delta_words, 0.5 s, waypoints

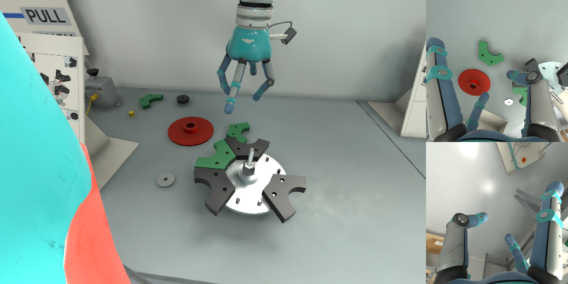R 409 196 -250, 1 100 0, 51 -1 86, 46, tips 0 -29 123, 93 0 111, 0 29 123, -96 0 109. L 64 193 379, -3 100 1, 92 3 -39, 47, tips 0 31 123, 95 0 109, 0 -29 122, -93 0 111. Base. Head 50 42. Camera 339, 0 66 75, 100 0 0

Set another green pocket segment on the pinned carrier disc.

R right 0 close 1t500500500i503500497m500500500r500500500 L left 4 down 89 away 41 tipaway 1 tipleft 1 open 3t500501500i501500499m500497500r498500498
